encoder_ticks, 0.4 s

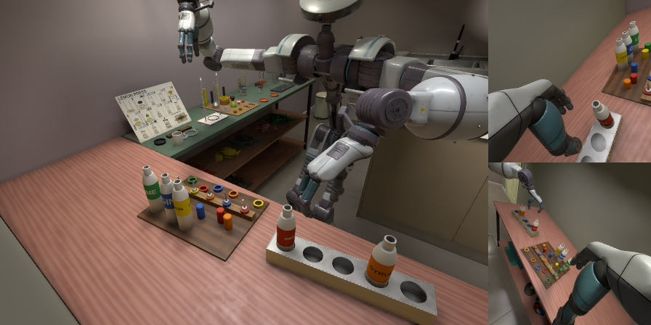R joints 96 73 -31 114 105 -95 2, 538 -364 517, 0 0 -100, 74 68 0, 119, tips 21 -14 152, 30 130 154, 6 130 155. L joints 107 78 -80 111 77 -61 23, 686 415 265, 0 0 -100, -97 22 0, 65, tips 22 -15 153, 34 -101 155, 9 -101 155. Torso joints 491. Base. Camera 1130 661 677, -55 -66 -52, -75 66 -4
3140,2874,1698,3347,3240,965,2074,119,21,-14,152,30,130,154,6,130,155,3260,2933,1143,3311,2928,1350,2310,65,22,-15,153,34,-101,155,9,-101,155,491,0,0,2048

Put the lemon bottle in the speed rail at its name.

3135,2876,1698,3349,3241,970,2072,119,21,-14,152,30,130,154,6,130,155,3266,2811,1139,3305,2846,1308,2448,65,22,-15,153,34,-101,155,9,-101,155,493,0,0,2048
